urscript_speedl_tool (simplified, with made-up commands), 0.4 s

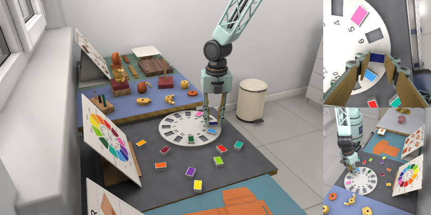R 207 621 924, 0 100 -1, 100 0 -4, 40. Base. Camera 664, -3 50 86, 100 6 0

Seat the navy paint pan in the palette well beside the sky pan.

speedl(in_tool([-0.001, -0.001, 0.007, 0.00, 0.00, 0.00]), a=5)
rq_move(210)
set_base([0.000, 0.000, 0.000])
